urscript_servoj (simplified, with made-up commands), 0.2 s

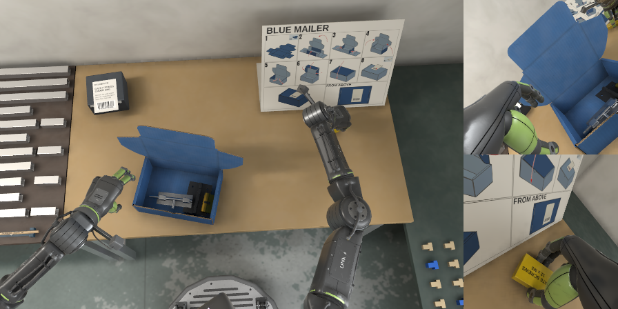R joints 78 28 -72 43 38 -83 81, 671 -394 17, 0 1 -100, 41 -91 -1, 40, tips 15 18 124, 23 73 126, 6 74 125, -10 42 57, -22 42 51. L joints 51 77 -31 135 71 -62 32, 427 234 186, 28 -13 -95, -86 40 -31, 70, tips 15 -4 124, 24 -89 126, 6 -89 126, -10 -40 66, -21 -40 59. Torso joints 297. Base. Camera 108 -43 1290, 35 -2 -94, -5 -100 0
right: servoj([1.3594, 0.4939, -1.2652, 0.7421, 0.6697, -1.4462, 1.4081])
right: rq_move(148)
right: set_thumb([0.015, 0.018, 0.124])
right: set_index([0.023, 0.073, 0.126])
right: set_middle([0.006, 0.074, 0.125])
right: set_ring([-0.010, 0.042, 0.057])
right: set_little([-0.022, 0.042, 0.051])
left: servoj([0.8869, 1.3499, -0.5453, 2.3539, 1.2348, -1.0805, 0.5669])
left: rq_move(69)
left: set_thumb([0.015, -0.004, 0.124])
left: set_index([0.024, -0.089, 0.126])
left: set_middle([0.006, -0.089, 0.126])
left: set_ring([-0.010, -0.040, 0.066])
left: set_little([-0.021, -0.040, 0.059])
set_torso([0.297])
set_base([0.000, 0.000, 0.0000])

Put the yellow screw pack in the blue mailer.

right: servoj([1.3666, 0.5663, -1.2552, 0.9265, 0.6690, -1.5314, 1.4329])
right: rq_move(187)
right: set_thumb([0.016, 0.029, 0.123])
right: set_index([0.023, 0.067, 0.125])
right: set_middle([0.006, 0.068, 0.124])
right: set_ring([-0.011, 0.042, 0.057])
right: set_little([-0.021, 0.041, 0.052])
left: servoj([0.8863, 1.3521, -0.5446, 2.3554, 1.2354, -1.0791, 0.5677])
left: set_thumb([0.015, -0.005, 0.125])
left: set_index([0.024, -0.090, 0.126])
left: set_ring([-0.010, -0.040, 0.065])
left: set_little([-0.022, -0.039, 0.059])
set_base([0.000, 0.000, -0.0001])
